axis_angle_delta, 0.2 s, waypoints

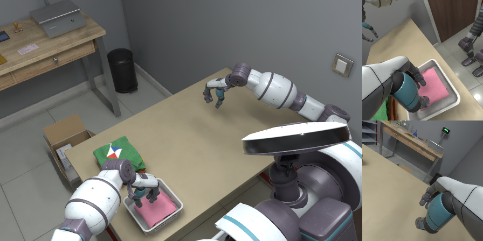R 779 -355 168, 3 10 -99, 100 6 4, 35, tips 22 30 153, 30 86 154, 6 86 155. L 559 226 130, 1 20 -98, 2 98 20, 30, tips 22 -32 153, 30 -83 155, 6 -83 154. Base. Camera -140 536 1307, 57 -42 -70, -63 -77 -5

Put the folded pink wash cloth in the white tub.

right position: -0.1 0.0 0.6; rotation: -0.55 -0.70 0.46 0.1; gripper: 5.4; thumb: 0.0 -1.0 0.0; index: 0.0 1.1 0.0; middle: 0.0 1.1 0.0
left position: 0.0 -0.4 1.1; rotation: 0.80 -0.60 0.05 0.6; gripper: 4.9; thumb: 0.0 1.1 0.0; index: 0.0 -1.1 -0.1; middle: 0.0 -1.2 0.0
base: 0.0 0.0 0.0
